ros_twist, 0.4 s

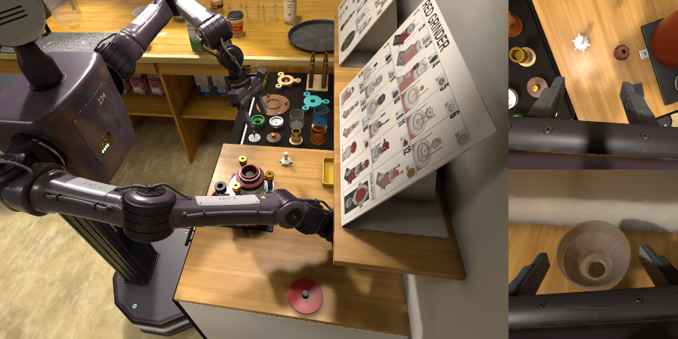R 838 -110 85, 77 14 -62, 17 -99 0, 110. L 496 228 198, 34 -16 -93, -42 -91 0, 67. Base. Camera 659 -541 856, -16 63 -76, 98 16 -7

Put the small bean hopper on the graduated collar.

right_twist: {linear: {x: 0.036, y: 0.006, z: -0.025}, angular: {x: -0.01, y: -0.01, z: -0.02}}
right_gripper: {position: 0.109}
left_twist: {linear: {x: 0.000, y: 0.001, z: 0.000}, angular: {x: 0.00, y: 0.00, z: 0.00}}
left_gripper: {position: 0.067}
cmd_vel: {linear: {x: 0.000, y: 0.000}, angular: {z: 0.000}}
